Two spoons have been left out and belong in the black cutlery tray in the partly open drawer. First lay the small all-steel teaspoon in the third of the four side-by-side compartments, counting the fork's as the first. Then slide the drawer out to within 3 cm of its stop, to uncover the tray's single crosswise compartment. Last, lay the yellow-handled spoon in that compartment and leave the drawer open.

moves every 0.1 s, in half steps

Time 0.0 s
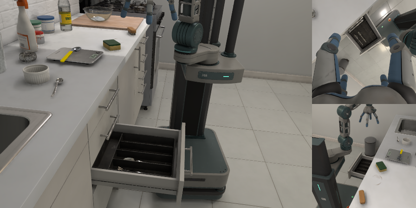C529 R494547499500600500600500502160t500407658i593500658m500593658r407500658e535509551

Rt500501500i499500500m500499500r501500500
R492504498500502500500t500512500i488500500m500488500r512500500
R481510493497506501500
R460520486496512502500t500511500i489500500m500489500r511500500
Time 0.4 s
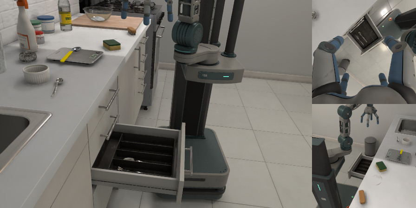C529 R491549498500600499600500499146t500418658i583500658m500583658r417500658e534509551

R441530482493520505500t500510499i490500499m500490499r510500499
R425540474490524506500t500511500i489500500m500489500r511500500
R414544473490528506500t500511500i489500500m500489500r511500500
R413544470490528506500t500512500i489500500m500489500r511500500
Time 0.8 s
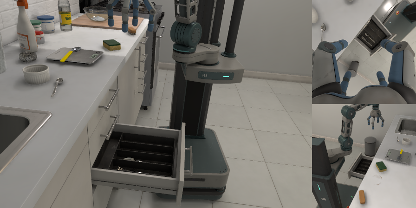C529 R475557492496600493598503481122t500430658i571500658m500571658r429500658e528511547

R417542472491526507500t500511500i489500500m500489500r511500500
R420540474491524507500t500511500i489500500m500489500r511500500e421534488
R417542472489526507500t500512500i489500500m500489500r511500500e415552487
R412548472489528507500t500512500i489500500m500489500r511500500e423564481
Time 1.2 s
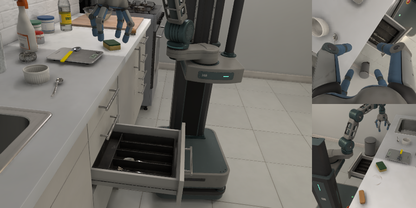C529 R457566487490599488593505463095t500444658i559500658m500559658r441500658e512517543

R413548467489530507500t500512500i489500500m500488500r511500500
R414546466489530507500t500512500i488500500m500488500r512500500
R411548466489530507500t500512500i488500500m500488500r512500500
R410550468487530506500t500513500i487500500m500487500r513500500
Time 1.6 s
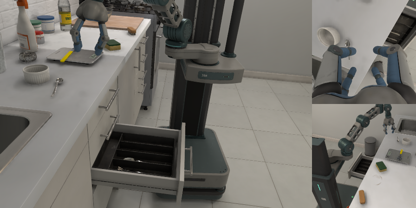C529 R439577480483597484582505443067t500459658i546500658m500546658r454500658e500532536

R411550466487528506500t500513500i487500500m500487500r513500500
R413550470489528507500t500513500i487500500m500487500r513500500
R423546469489526507500t500513500i487500500m500487500r513500500
R434540470491522507500t500506499i487500499m500487499r513500499
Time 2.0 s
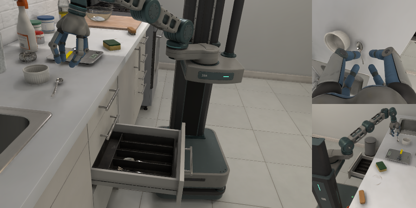C529 R422587473476595481569503428036t500475658i531500658m500531658r469500658e490547527

R452530479493516505500t500506499i492500499m500493499r508500499
R471518486495510504500t500503500i494500500m500494500r506500500
R487506495t500501500i498500500m500498500r502500500
Rt500506497i489500495m500489495r511500495
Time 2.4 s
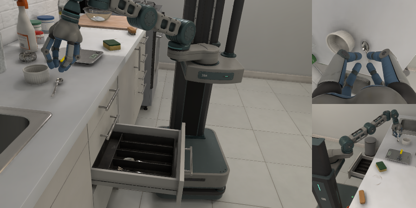C529 R416590471473594481565503424026t500478657i524500658m500524658r476500658e487554524

Rt500501499i498500499m500498499r502500499
Rt500506498i491500496m500491496r509500496
Rt500509496i487500494m500487494r513500494
R493510500500502500500t500511495i484500492m500484492r516500492
